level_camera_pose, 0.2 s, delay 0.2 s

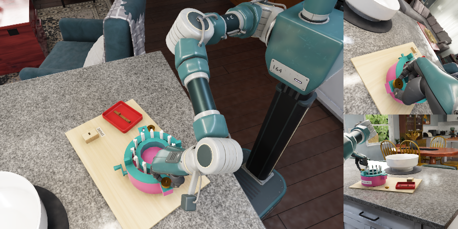R -16 613 308, -2 100 6, -91 -4 42, 12, tips 14 29 124, 15 67 125, 6 45 64, -10 42 57, -22 41 52. Base. Camera 721, 0 75 66, 100 1 0
R496653327498600506409496542012t500500500i500500500m500500500r500500500l500500500 B500500500

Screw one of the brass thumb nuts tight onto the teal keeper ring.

R496653327498600506400498507016t500497500i500503500m500500501r500500501
